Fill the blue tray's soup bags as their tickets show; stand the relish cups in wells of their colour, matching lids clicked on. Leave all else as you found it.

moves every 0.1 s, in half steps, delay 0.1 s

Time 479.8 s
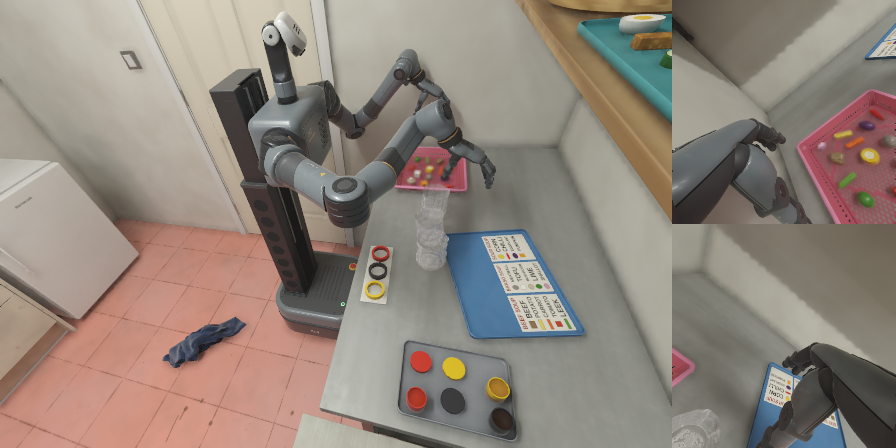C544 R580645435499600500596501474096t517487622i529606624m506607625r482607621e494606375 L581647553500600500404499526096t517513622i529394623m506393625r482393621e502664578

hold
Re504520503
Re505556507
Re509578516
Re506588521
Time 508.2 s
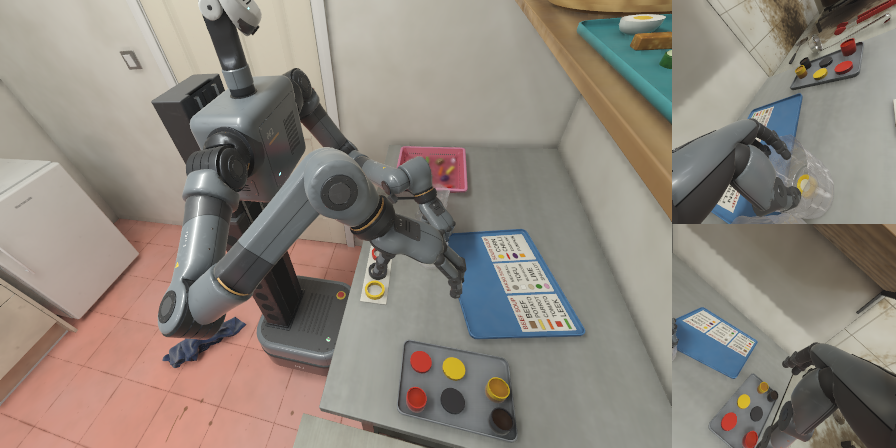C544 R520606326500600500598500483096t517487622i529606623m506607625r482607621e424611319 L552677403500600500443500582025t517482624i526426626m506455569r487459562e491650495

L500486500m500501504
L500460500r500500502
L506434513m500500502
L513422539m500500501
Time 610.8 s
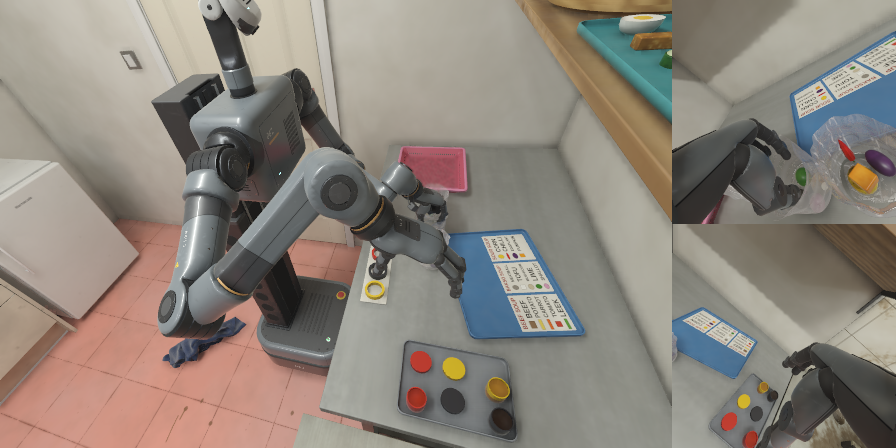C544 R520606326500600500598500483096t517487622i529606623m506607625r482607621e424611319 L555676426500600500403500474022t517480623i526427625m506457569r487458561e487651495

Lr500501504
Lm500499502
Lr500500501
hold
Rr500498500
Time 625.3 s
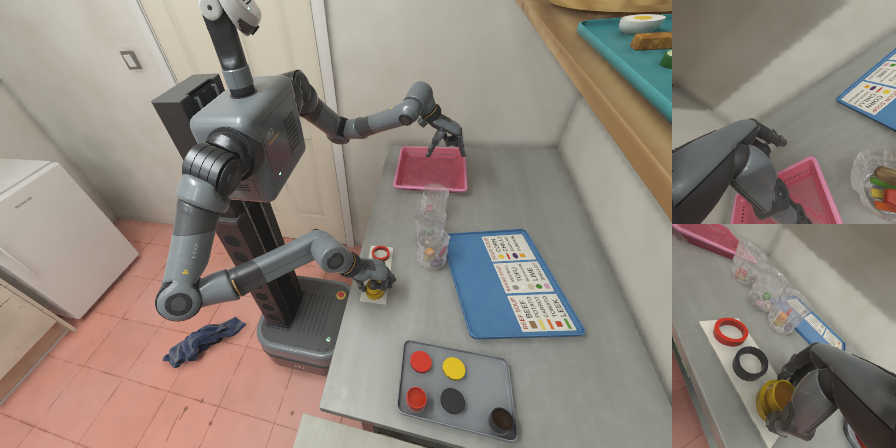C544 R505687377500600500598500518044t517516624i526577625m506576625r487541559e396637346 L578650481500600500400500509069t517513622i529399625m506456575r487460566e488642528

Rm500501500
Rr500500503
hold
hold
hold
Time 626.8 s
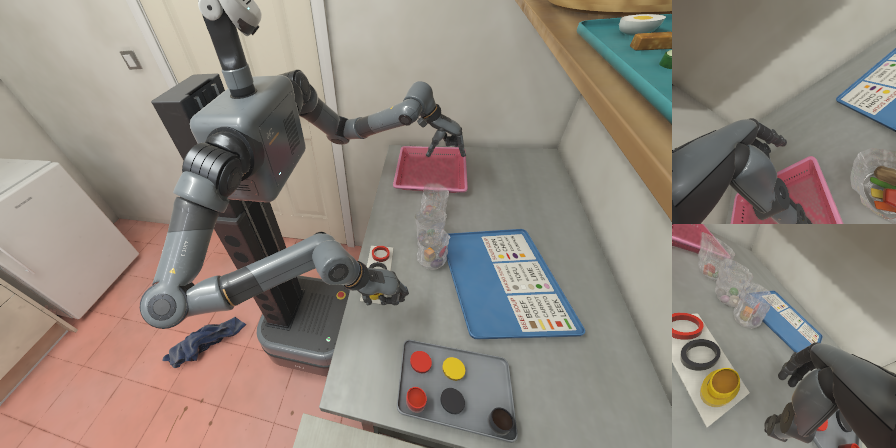C544 R510674354499600500599501512052t517512624i527581625m506581625r487540566e397630337 L578650481500600500400500509069t517513622i529399625m506456575r487460566e488642528

R525500379500510500500
R525500381498510500500
R527500381498510500500
R527500381500510500500
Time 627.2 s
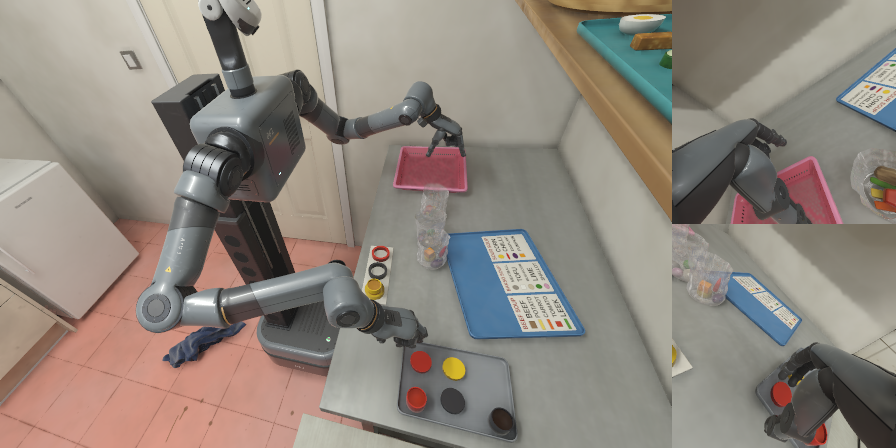C544 R515674328499600500600501504052t517512624i527581625m506581625r487540566e402625331 L578650481500600500400500509069t517513622i529399625m506456575r487460566e488642528

R524500384500510500500
R523500392498510500500
R518500418498508500500
R511500447
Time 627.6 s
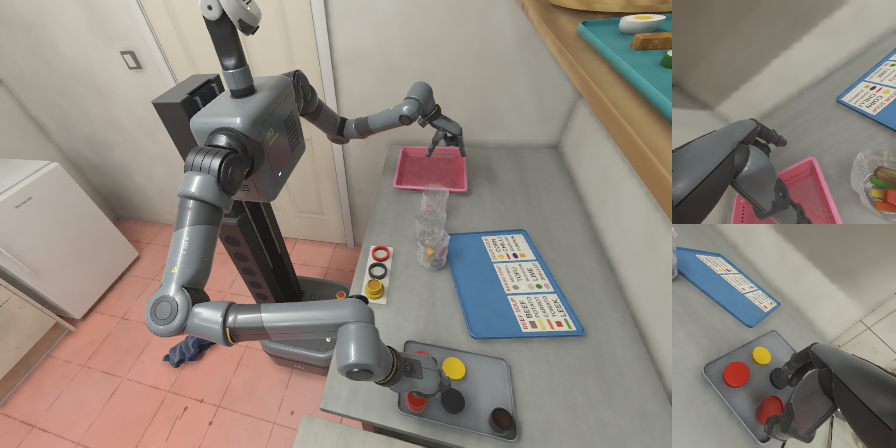C544 R521674304499600500600501497053t517512624i527581625m506581625r487540566e410622327 L578650481500600500400500509069t517513622i529399625m506456575r487460566e488642528

R504500474
hold
hold
R500500502500502500500
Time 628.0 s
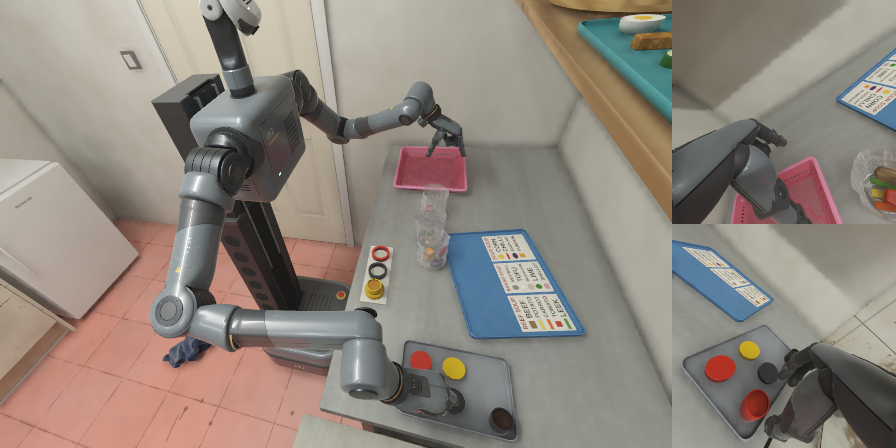C544 R522674299499600500600501496053t517512624i527581625m506581625r487540566e413621325 L578650481500600500400500509069t517513622i529399625m506456575r487460566e488642528

hold
hold
hold
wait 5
R496518510
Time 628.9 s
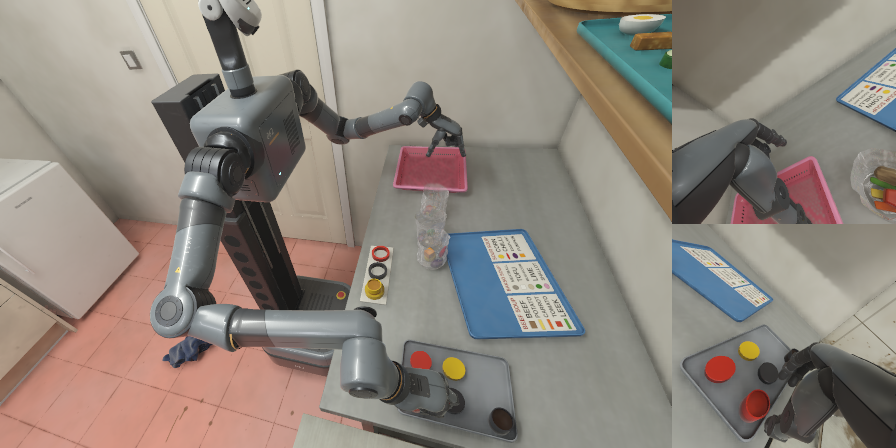C544 R522674299499600500600501495053t517512624i527581625m506581625r487540566e413621326 L578650481500600500400500509069t517513622i529399625m506456575r487460566e488642528

R495536519500498498500
R495546519
R498544514
R499540508
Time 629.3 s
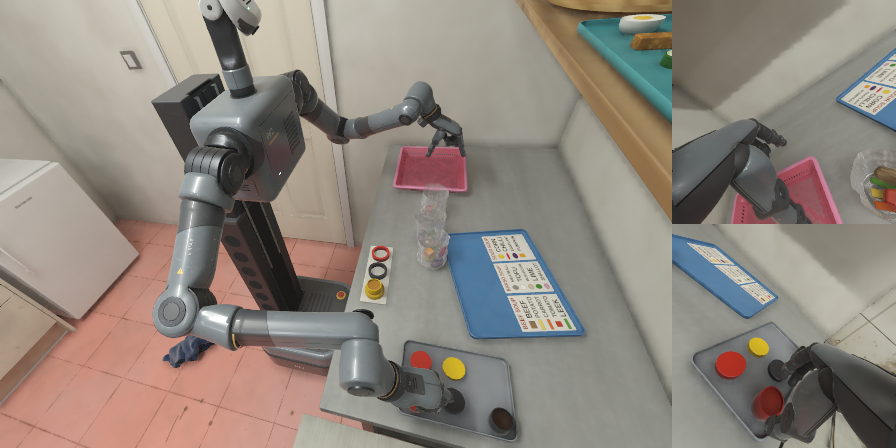C544 R521682302500600500600500496053t517512624i527581625m506581625r487540566e412624327 L578650481500600500400500509069t517513622i529399625m506456575r487460566e488642528

R500532502
R500520500
R500506500
hold
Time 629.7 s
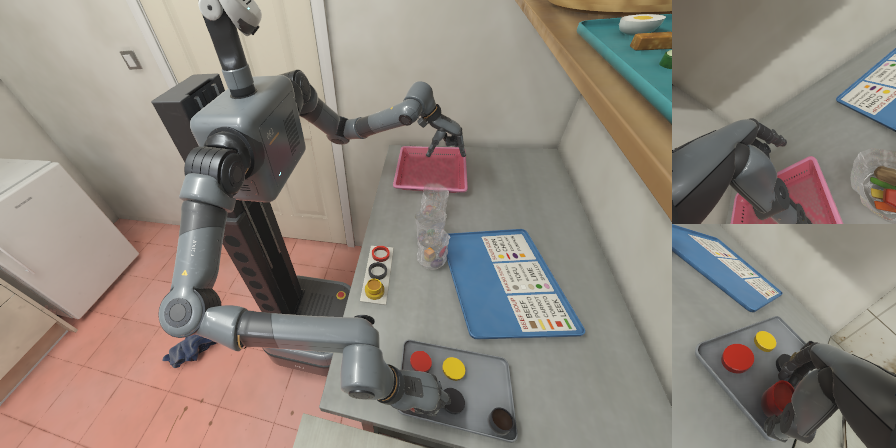C544 R521688303500600500600500496053t517512624i527581625m506581625r487540566e413627329 L578650481500600500400500509069t517513622i529399625m506456575r487460566e488642528

Rt500504500i500497500m500497500
Rt500509500i499491500m500491500
Rt500513500i499488500m500488500
Rt500511500i499493500m500489500
Rt500499500m500498500
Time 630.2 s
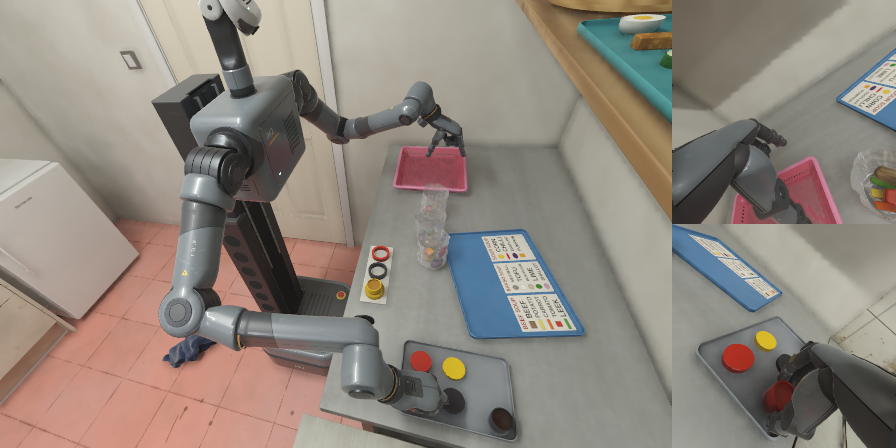C544 R521688303500600500600500496038t517519624i526573625m506574625r487540566e413627329 L578650481500600500400500509069t517513622i529399625m506456575r487460566e488642528

Rt501503499i500496499m500499499
Rt501506498i500495498m500498498r500500497
Ri500496499m500498499
Rt500508499i500495499m500497499r500500497
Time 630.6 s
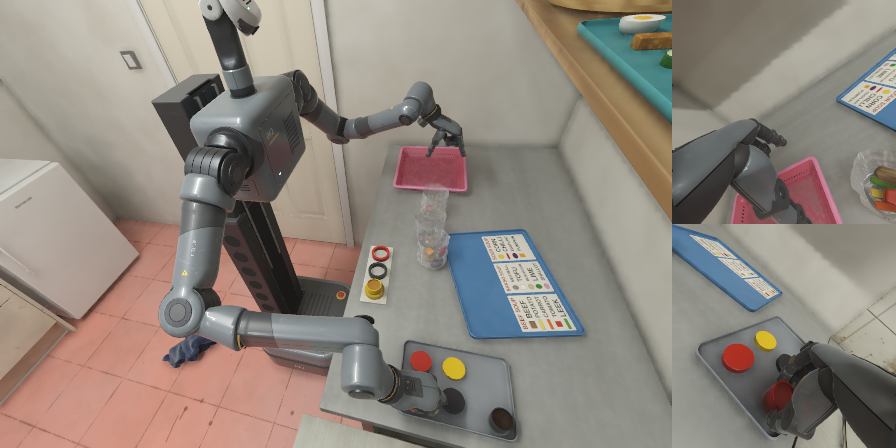C544 R521688303500600500600500496036t517519624i526571625m506572624r487541566e413627329 L578650481500600500400500509069t517513622i529399625m506456575r487460566e488642528

Rr500500497
hold
Rr500500497
hold
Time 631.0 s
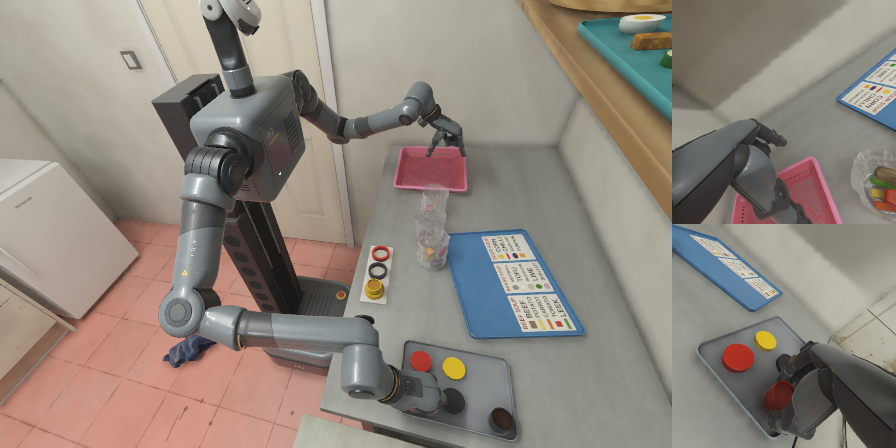C544 R521688303500600500600500496035t516520624i526571625m506571624r487541562e413627329 L578650481500600500400500509069t517513622i529399625m506456575r487460566e488642528

hold
R500482500t501507499r500501498
R500458502
R498430514
R496412532
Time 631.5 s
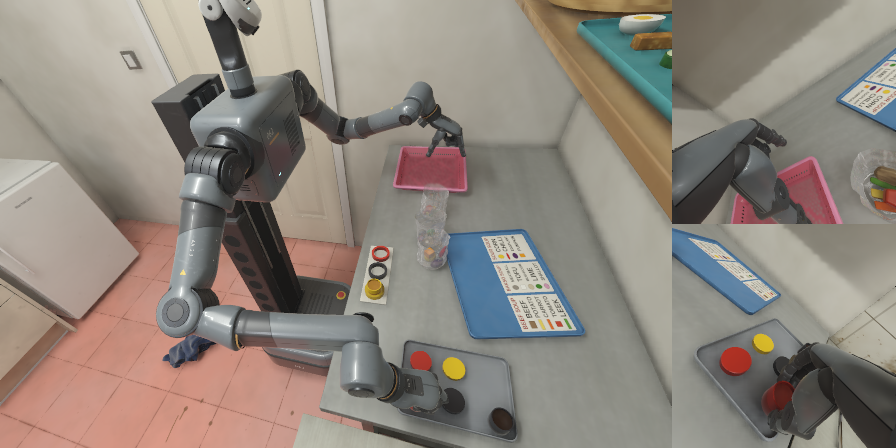C544 R521684303500600500600500496035t516520624i526571625m506571624r487541558e412625328 L579650481500600500400500509069t517513622i529399625m506456575r487460566e488642528

R497426564500498500500
R496460603500494500500
R494486625500492500500
R494498629500492500500
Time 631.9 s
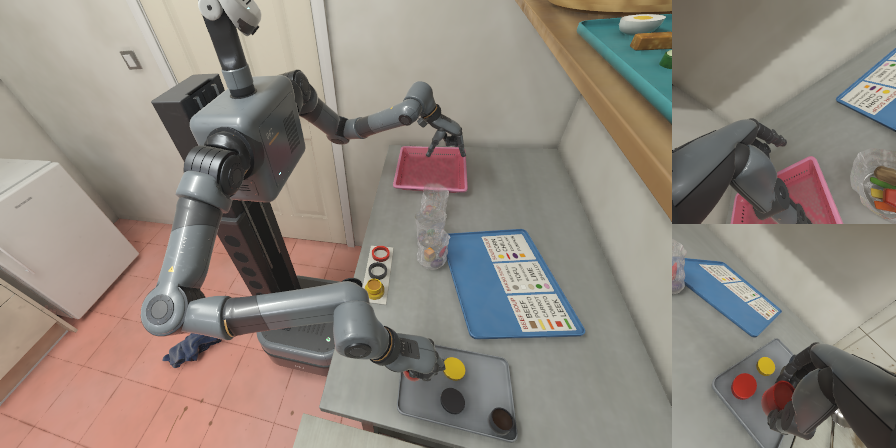C544 R520669317501600500600499498035t516520624i526571625m506571624r487542558e407622327 L578650481500600500400500509069t517513622i529399625m506456575r487460566e488642528

R495502631500492500500
R495502631502492500500
R496500629502492500500
R496500629500492500500
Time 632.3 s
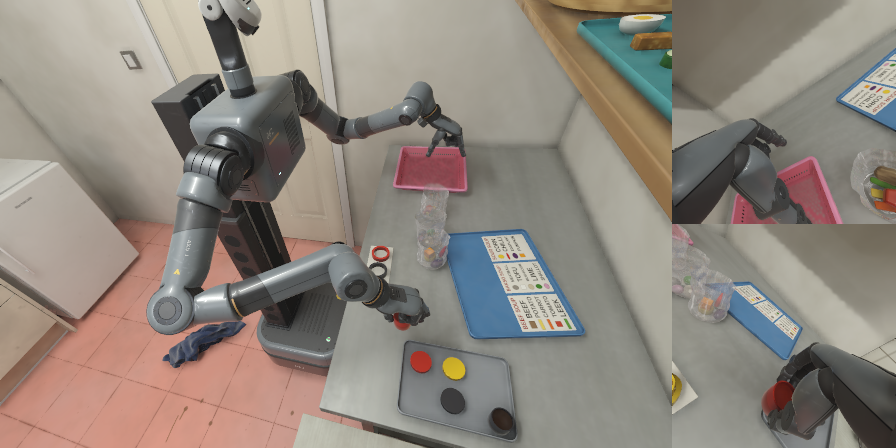C544 R519669345501600500600499504035t516520624i526571625m506571624r487542558e406628332 L578650481500600500400500509069t517513622i529399625m506456575r487460566e488642528

R496500629500492500500
R496500629502490500500
R494508629502490500500
R494516629502492500500
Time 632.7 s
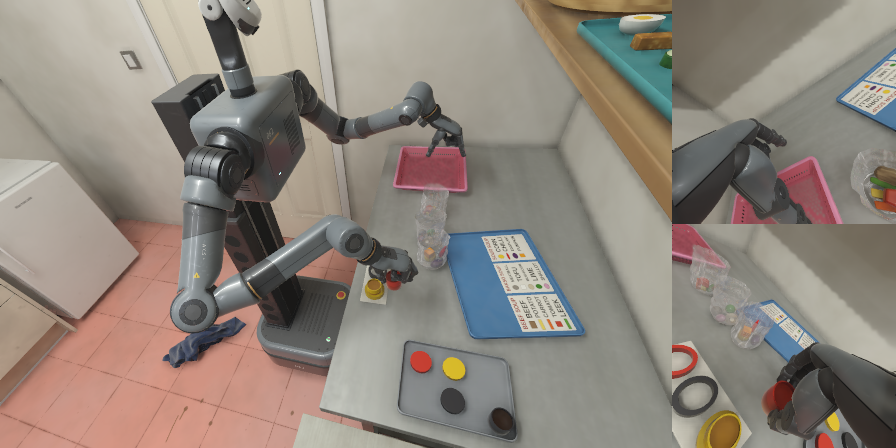C544 R518669370501600499600499509035t516520624i526571625m506571624r487542558e411636337 L578650481500600500400500509069t517513622i529399625m506456575r487460566e488642528

R495526619500492500500
R496534605500492500500
R496532581
R496524556502496500500
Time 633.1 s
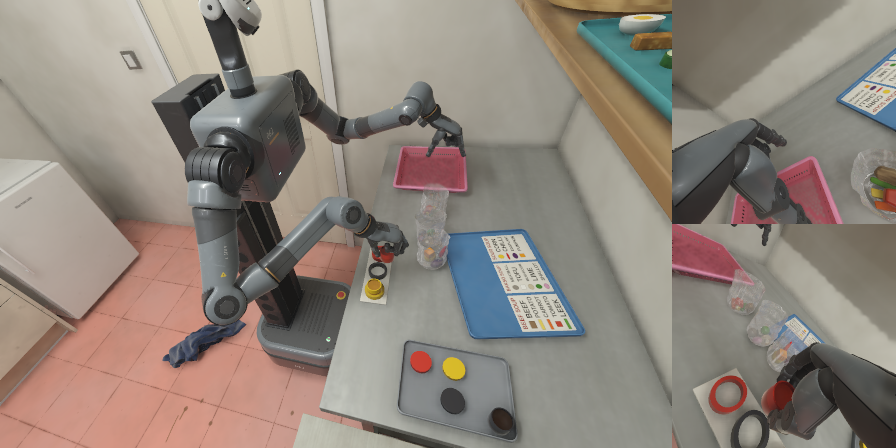C544 R517675399501600499599500516035t516520624i526571625m506571624r487542558e419645346 L578650481500600500400500509069t517513622i529399625m506456575r487460566e488642528

R499514530
R500506510
hold
hold
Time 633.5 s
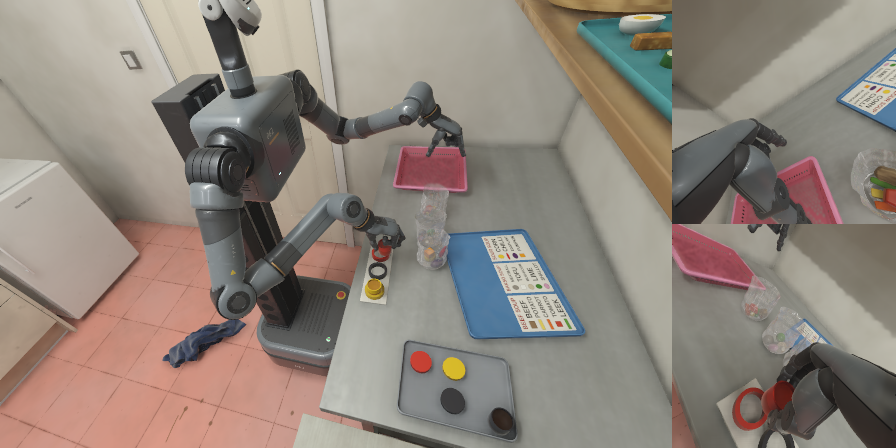C544 R516678407500600500598500517035t516520624i526571625m506571624r487542558e421648350 L578650481500600500400500509069t517513622i529399625m506456575r487460566e488642528

Rt502508499r500501500
hold
hold
hold
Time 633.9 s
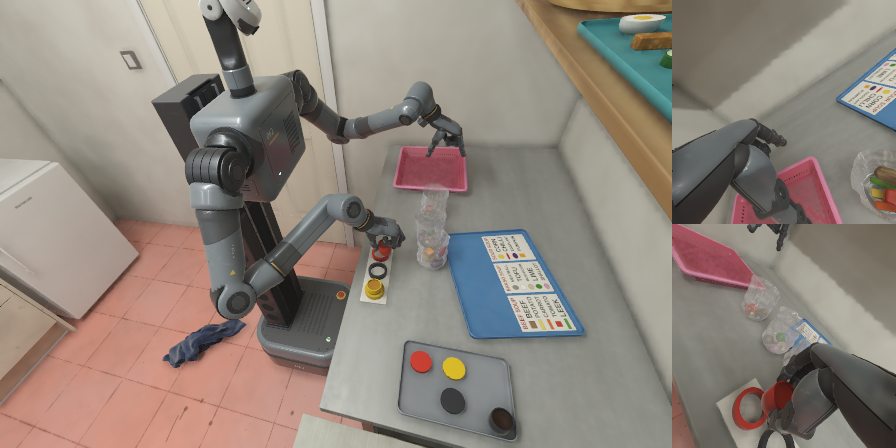C544 R516678407500600500598500517035t517520624i526571625m506571624r487542558e421648350 L578650481500600500400500509069t517513622i529399625m506456575r487460566e488642528

hold
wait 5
R492508511
R484516522
R482520523
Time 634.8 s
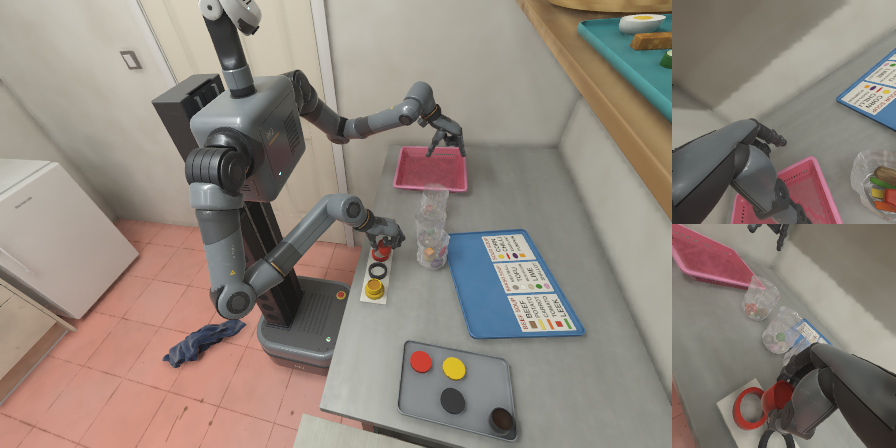C544 R516679407500600500598500517035t517520624i526571625m506571624r487542558e421648351 L579650481500600500400500509069t517513622i529399625m506456575r487460566e488642528

R487520518
R494514509
hold
Rt500507499
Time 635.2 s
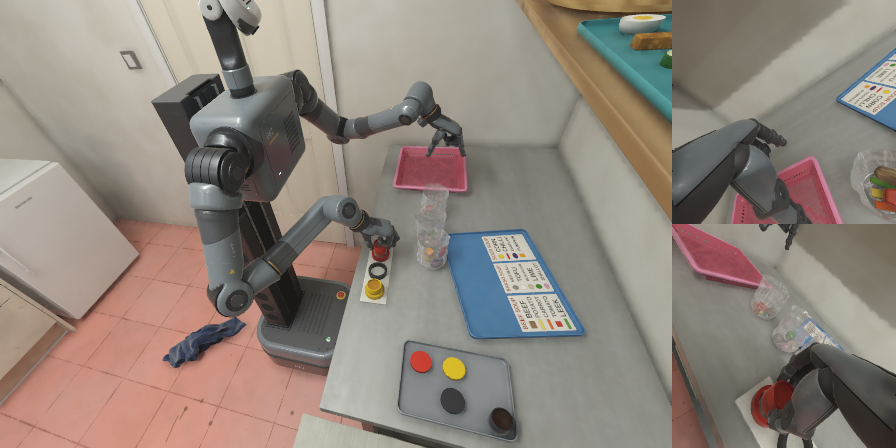C544 R513683411500600500598500517035t517520624i526571625m506571624r487542558e418649353 L578650481500600500400500509069t517513622i529399625m506456575r487460566e488642528

hold
hold
hold
hold
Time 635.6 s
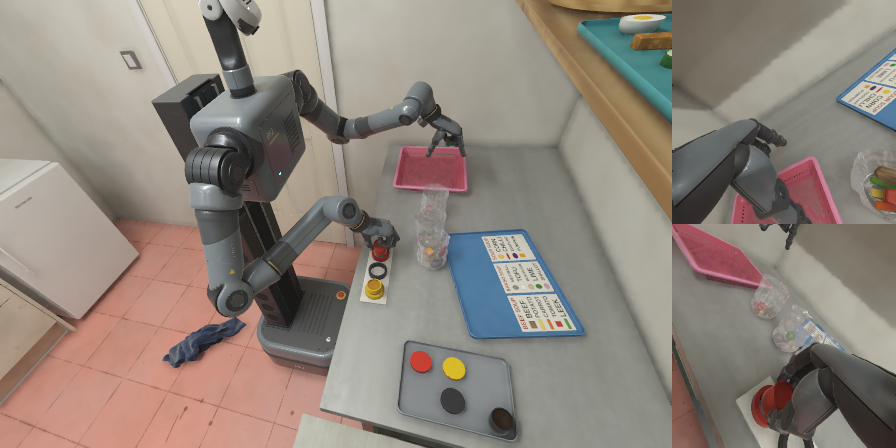C544 R513683411500600500598500517035t517520624i526571625m506571624r487542558e418649353 L578650481500600500400500509069t517513622i529399625m506456575r487460566e488642528

R500504500
R500510500
R498512500
R500510500
R500510500
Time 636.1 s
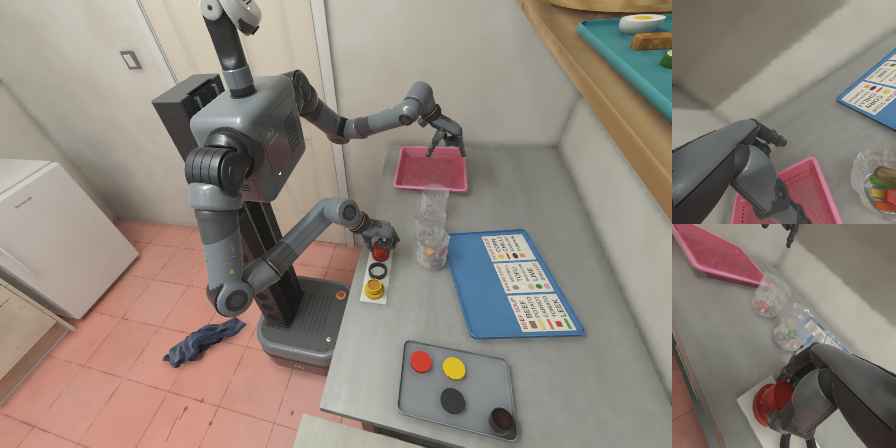C544 R513685411500600500598500517035t517520624i526571625m506571624r487542558e418649353 L578650481500600500400500509069t517513622i529399625m506456575r487460566e488642528

R500510500
R500510500
R500510500
R500510500
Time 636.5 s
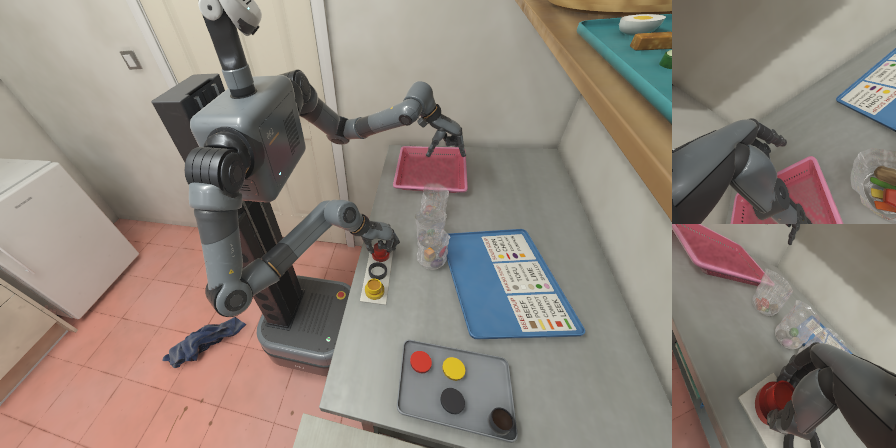C544 R513687411500600500598500517035t517520624i526571625m506571624r487542558e417649353 L578650481500600500400500509069t517513622i529399625m506456575r487460566e488642528

R500510500
R500500500
hold
R500500500
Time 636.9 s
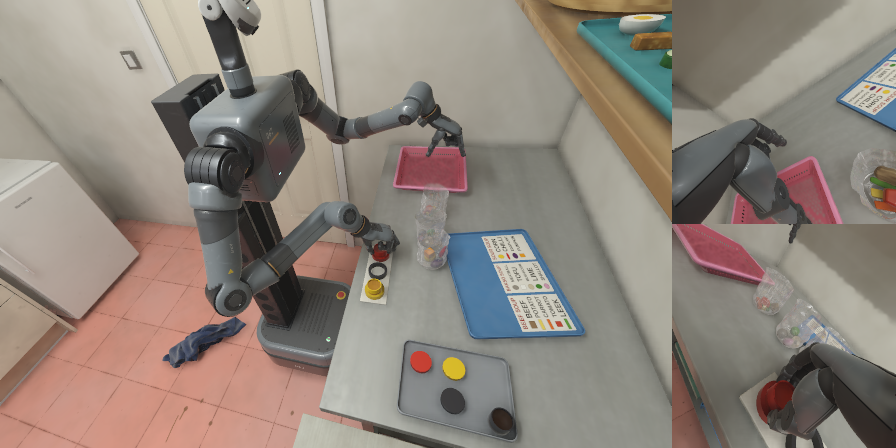C544 R513688411501600500598499517035t516520624i526571625m506571624r487542558e417649353 L578650481500600500400500509069t517513622i529399625m506456575r487460566e488642528

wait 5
Ri500496500m500498500
Rt500503500i500498500m500499500
Rt500499500i500500499m500500499
Rt500499500i500501500m500501500
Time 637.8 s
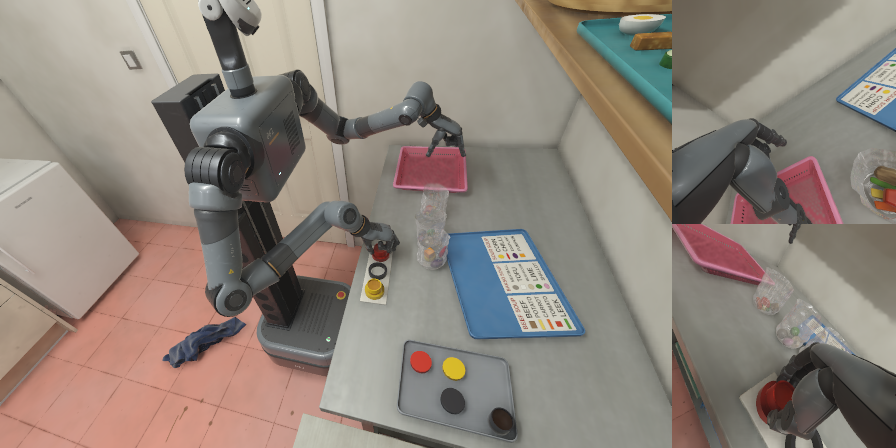C544 R513687411500600500598500517036t516519624i526571625m506572624r487542558e417649353 L578650481500600500400500509069t517513622i529399625m506456575r487460566e488642528

Rt500498500i500502500m500502500
Rt500498500i500503500m500503500
Rt500496500i500504500m500504500
Rt500497500i500505500m500504500r500499502
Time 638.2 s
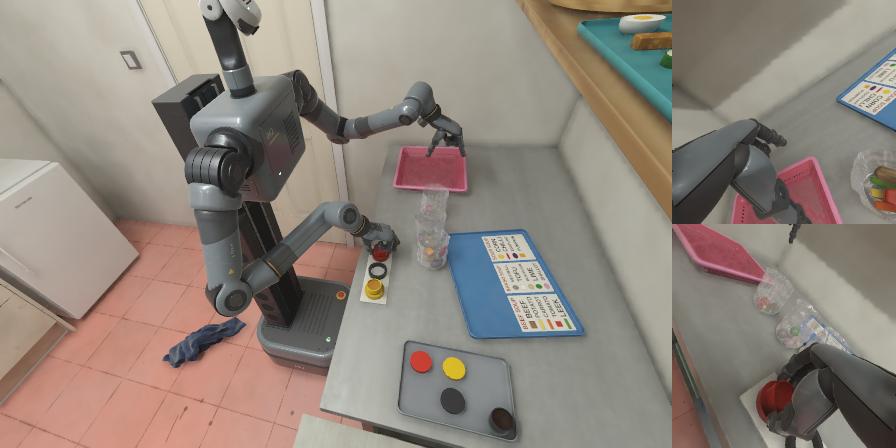C544 R513688411500600500598500517040t516517624i526573625m506574624r487542558e417649353 L578650481500600500400500509069t517513622i529399625m506456575r487460566e488642528

Rt500499500r500499505
Rr500499505
Rm500501500r500499505
Rr500499504
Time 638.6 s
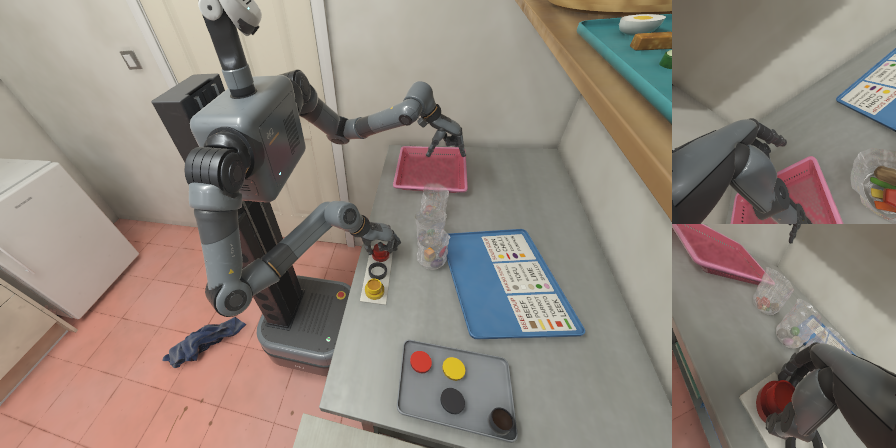C544 R513688411500600500598500517046t516515624i526578625m506577624r487541563e417649353 L578650481500600500400500509069t517513622i529399625m506456575r487460566e488642528

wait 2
Rr500500501
hold
R500498500
R498476500
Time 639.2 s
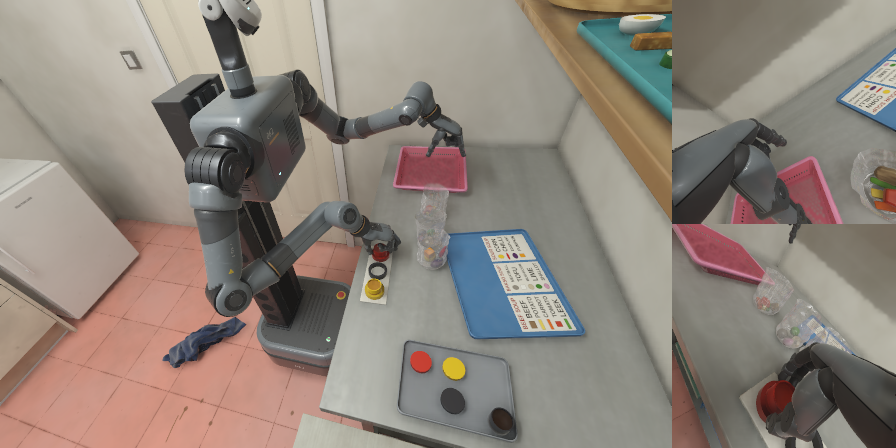C544 R513688411500600500598500517046t516515624i526578625m506578624r487540567e417649353 L578650481500600500400500509069t517513622i529399625m506456575r487460566e488642528

R501452496
R511440471498504500500
R522440443498508500500t501498500i500502500m500502500
R533460414500510502500t501497500i500503500m500504500
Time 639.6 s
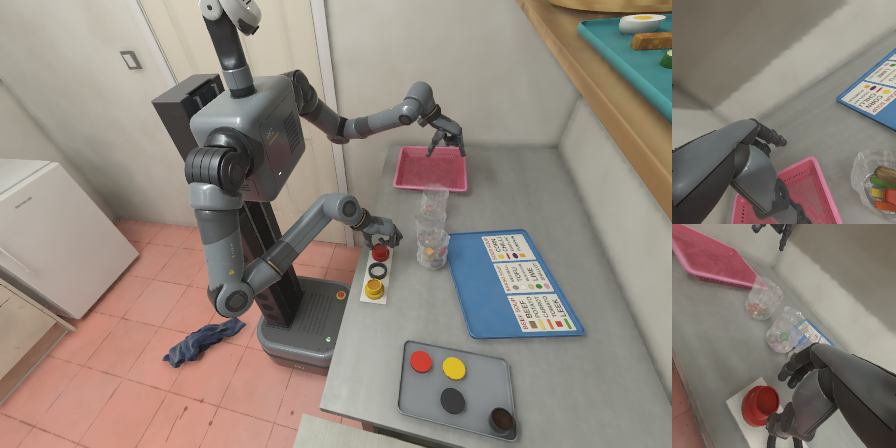C544 R514677407501600500599499515046t516515624i526578625m506578624r487540567e419649352 L578650481500600500400500509069t517513622i529399625m506456575r487460566e488642528

R541484393500512502500i500503500
R543498384500512500500t500498500
R543500384500512498500
R543500384500514500500
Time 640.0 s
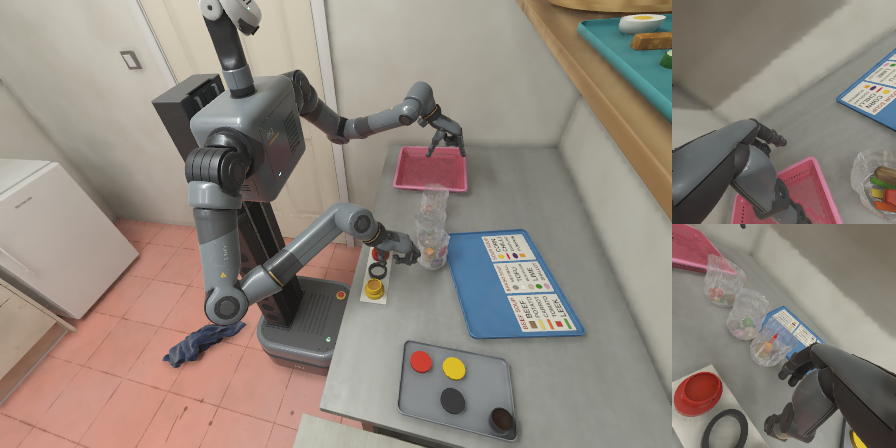C544 R523674384500600500600500507053t517512624i527581625m506582624r487540567e420644345 L579650481500600500400500509069t517513622i529399625m506456575r487460566e488642528

R545498384500514500500
R544500386498512500500
R542500386498512500500
R542500386500514500500
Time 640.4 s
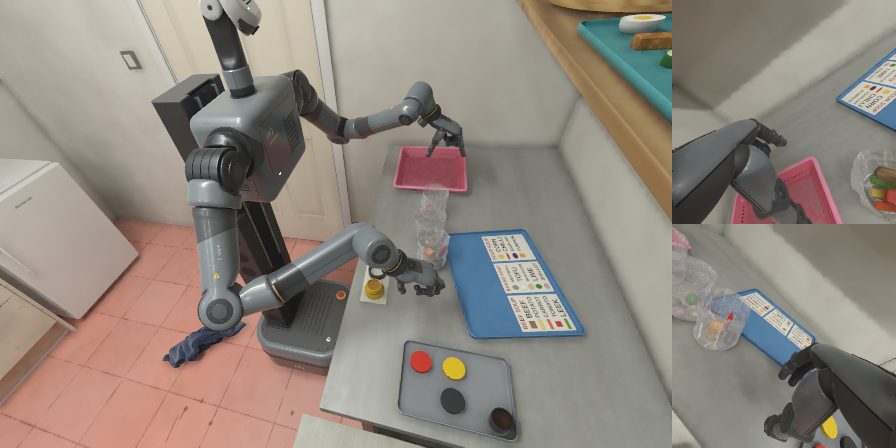C544 R533674359499600500600500497053t517512624i527581625m506582624r487540567e422640339 L578650481500600500400500509069t517513622i529399625m506456575r487460566e488642528

R544498386500514498500
R542500386498514500500
R542500386498512500500
R544500386500512500500
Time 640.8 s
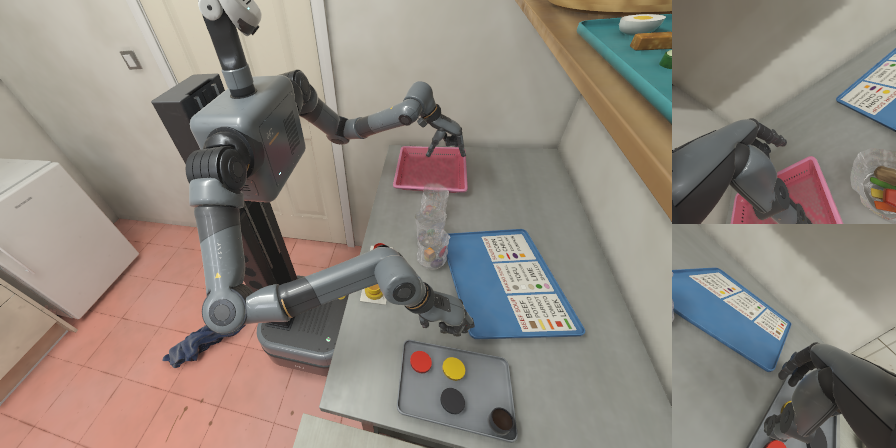C544 R542674334499600500599501487053t517512624i527581625m506582624r487540567e428636335 L578650481500600500400500509069t517513622i529399625m506456575r487460566e488642528

R544500386500514498500
R542500386498514498500
R542500388498512500500
R541498391498512500500
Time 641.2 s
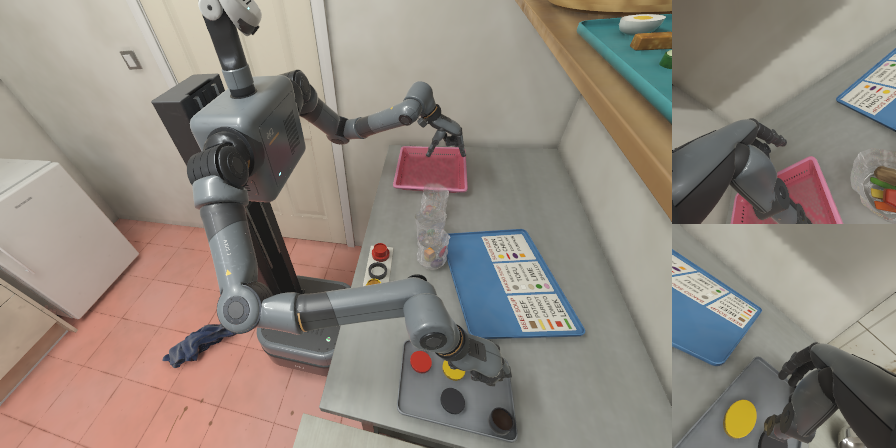C544 R552674309500600500597500478053t517512624i527581625m506582624r487540567e439631332 L578650481500600500400500509069t517513622i529399625m506456575r487460566e488642528

R540500397498512500500
R532502420498510500500
R521500447498506500500
R511500473
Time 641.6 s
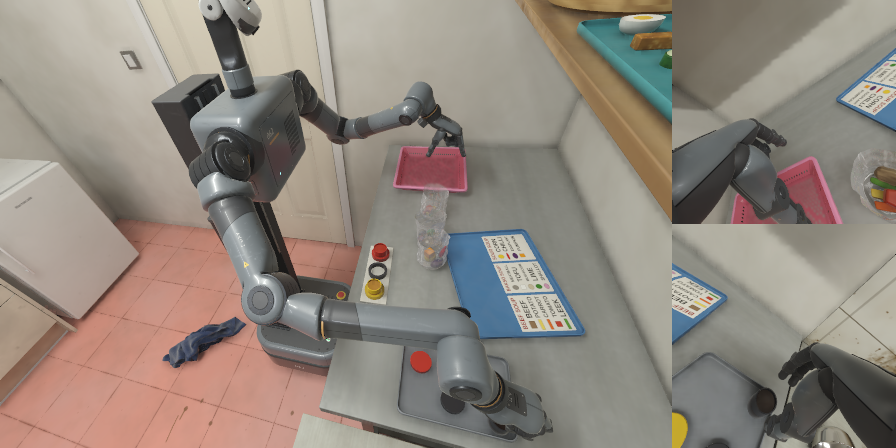C544 R560674289500600500595501470053t517512624i527581625m506582624r487540567e454624332 L579650481500600500400500509069t517513622i529399625m506456575r487460566e488642528

hold
hold
hold
hold
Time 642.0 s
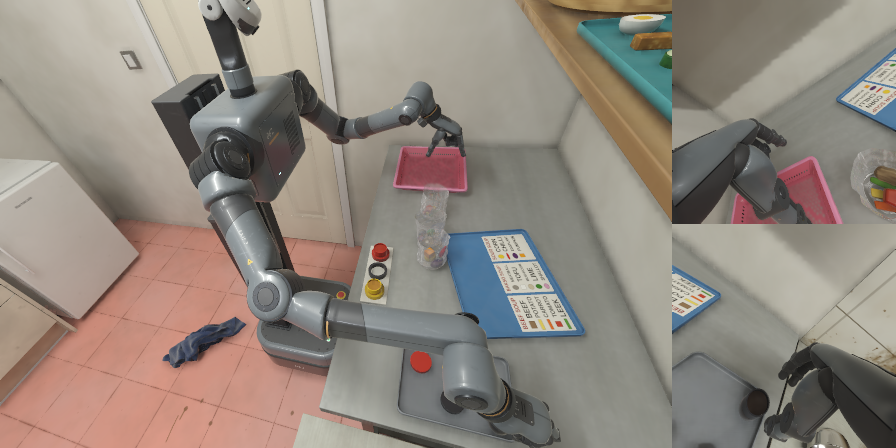C544 R560674287500600500595500470053t517512624i527581625m506582624r487540567e457623332 L578650481500600500400500509069t517513622i529399625m506456575r487460566e488642528

hold
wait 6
R500518510
R503538519
R503548519
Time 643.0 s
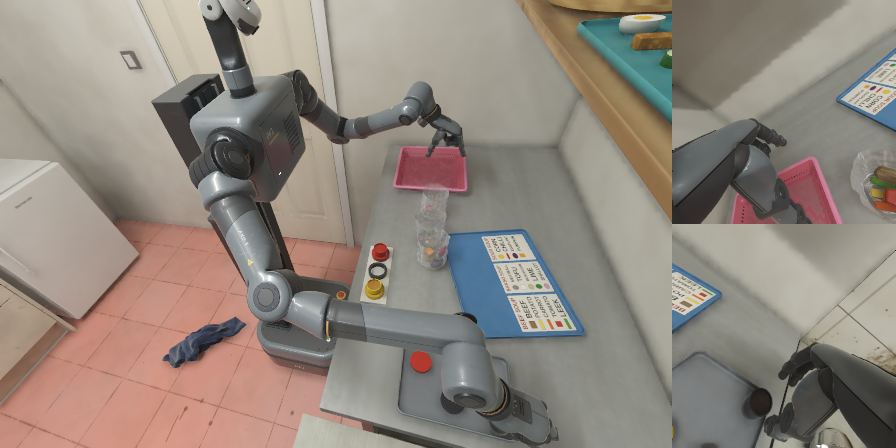C544 R561677288500600500595500470053t517512624i527581625m506582624r487540567e457623332 L578650481500600500400500509069t517513622i529399625m506456575r487460566e488642528

R503546515
R501540508
R499534504
R500518500
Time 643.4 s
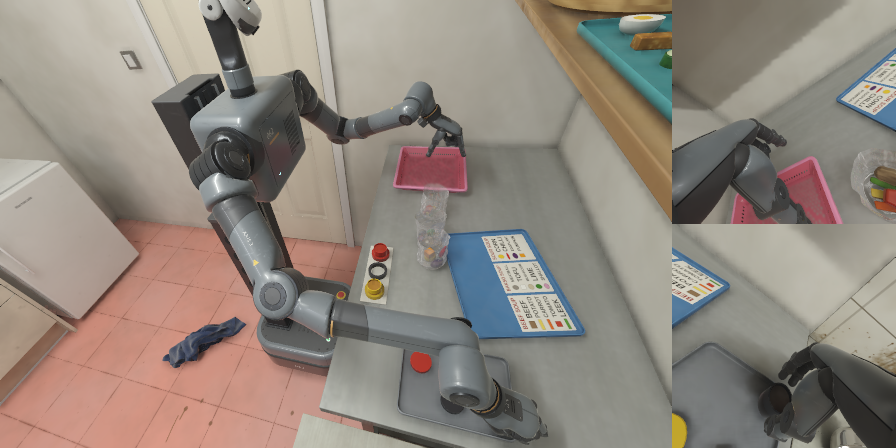C544 R561685291500600500595500470053t517512624i527581625m506582624r487540567e458627335 L579650481500600500400500509069t517513622i529399625m506456575r487460566e488642528

hold
hold
Rt500503500i500497500m500498500
Rt500509500i499492500m500492500
Rt500512500i499488500m500488500
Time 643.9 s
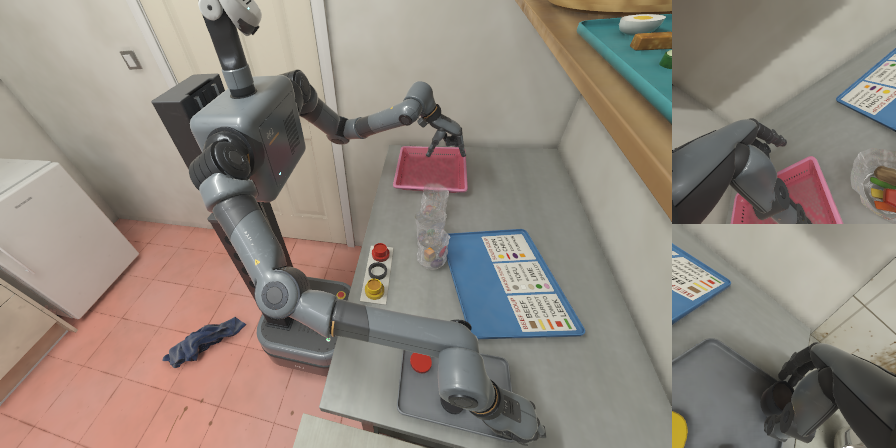C544 R561687291500600500595500470050t517513624i527580625m506581624r487540567e459627336 L578650481500600500400500509069t517513622i529399625m506456575r487460566e488642528

Rt500511500i499489500m500488500
Rt500502500i500499500m500501500
Rt501505498i500499499m500502499r500500497
Rt501505498
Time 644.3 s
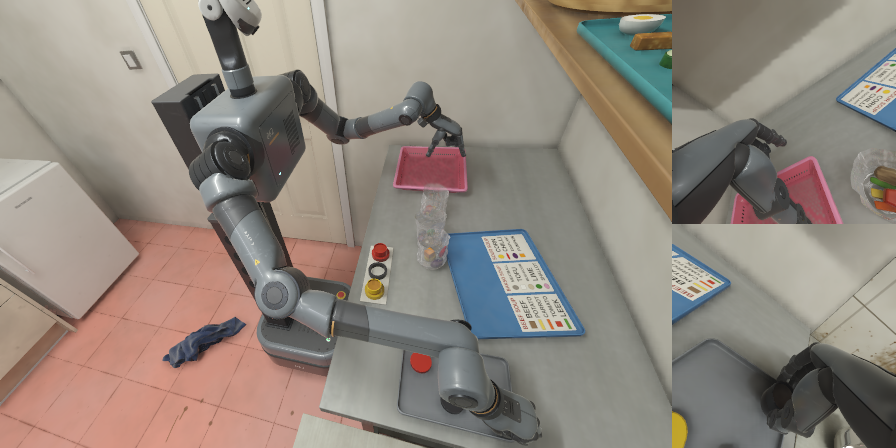C544 R561687291500600500595500470036t517520624i526572625m506572625r487540567e459627336 L578650481500600500400500509069t517513622i529399625m506456575r487460566e488642528

Rt500507499i500494499m500496500r500500497
Rr500500497
Rm500496500r500500497
Rt501507499r500500497
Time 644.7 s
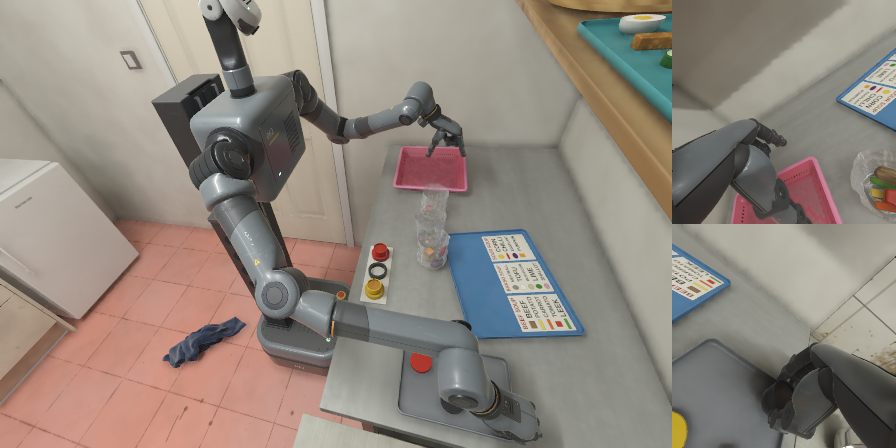C544 R561688291500600500595500470035t516521624i526572625m506572625r487540562e459627336 L578650481500600500400500509069t517513622i529399625m506456575r487460566e488642528

hold
Rr500501498
hold
R500484500
R500462500
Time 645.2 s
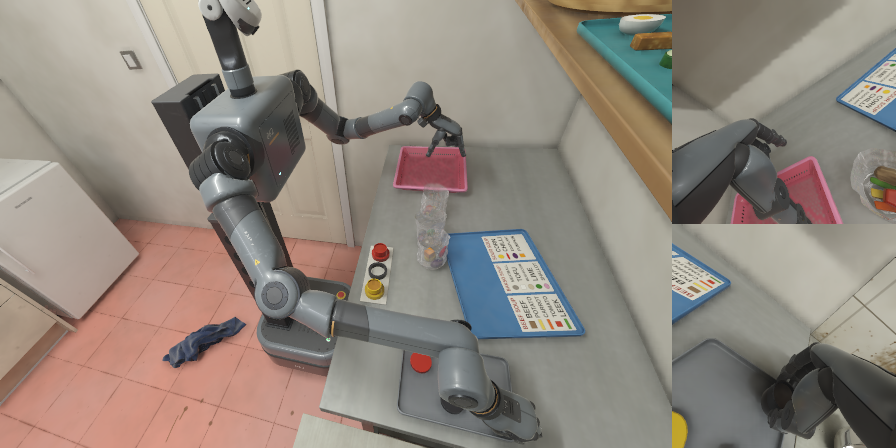C544 R561687291500600500595500470035t517521624i526572625m506572625r487541559e459627336 L578650481500600500400500509069t517513622i529399625m506456575r487460566e488642528

R494434509
R486414522e458488470
R470426554500496500500r500501499e440498473
R455458585502488500500
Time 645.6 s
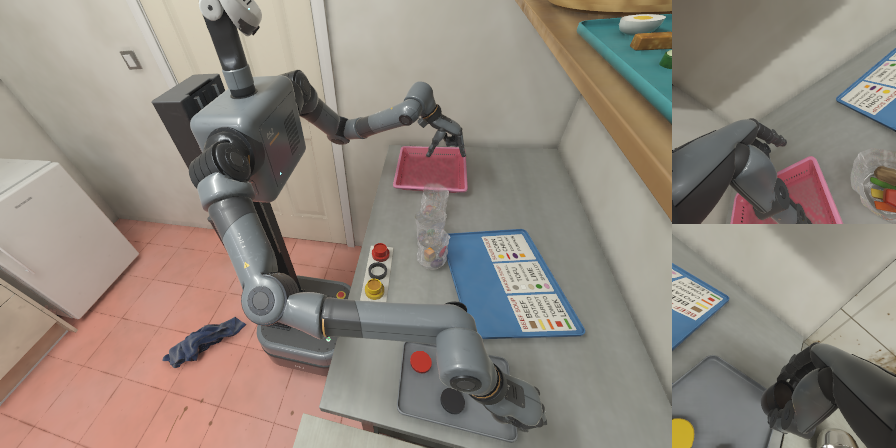C544 R559672294500600499595500470035t517521624i526572625m506572625r487541559e453625332 L579650481500600500400500509069t517513622i529399625m506456575r487460566e488642528

R445484604502486500500
R444494612500486500500
R444500614500486500500
R444500614502488500500
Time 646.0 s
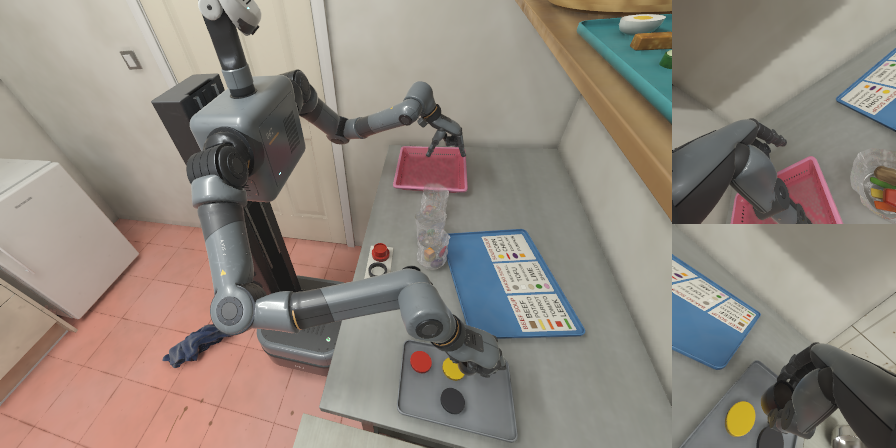C544 R548669317501600499598499479035t517521624i526572625m506572625r487542558e437629330 L578650481500600500400500509069t517513622i529399625m506456575r487460566e488642528

R444500612502488500500
R444500612502486500500
R444502614502486502500
R444502614502488502500
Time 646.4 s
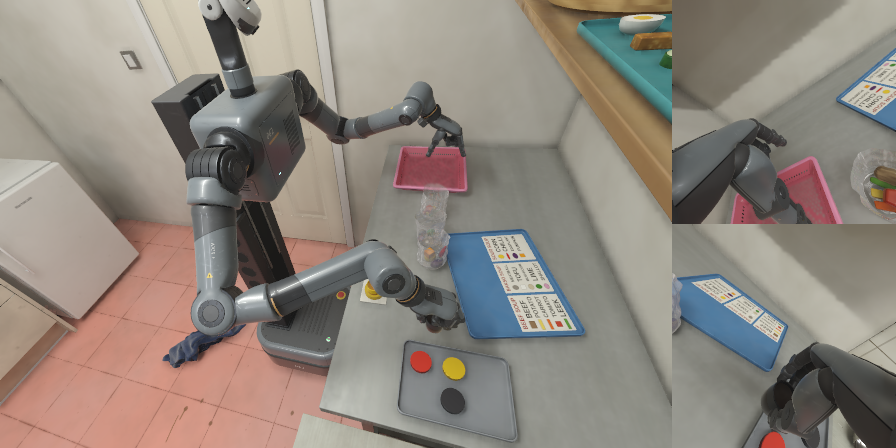C544 R536669341501600500599499489035t517521624i526572625m506572625r487542558e424634333 L578650481500600500400500509069t517513622i529399625m506456575r487460566e488642528

R444502614502488500500
R444502614502486500500
R444510612500486502500
R446518610500486500500
